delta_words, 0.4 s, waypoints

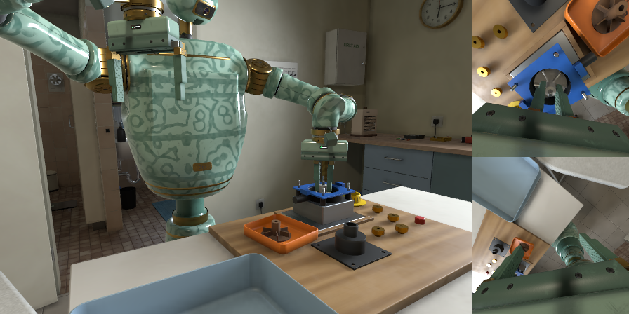R -154 -28 519, 0 100 0, -97 0 23, 110. L 225 206 729, 0 100 -1, -93 0 37, 19. Base. Camera 309, 0 17 99, 100 2 0

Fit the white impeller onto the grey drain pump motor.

R right 0 ccw 1 L up 1 away 1 tipaway 0 open 16 B500500500
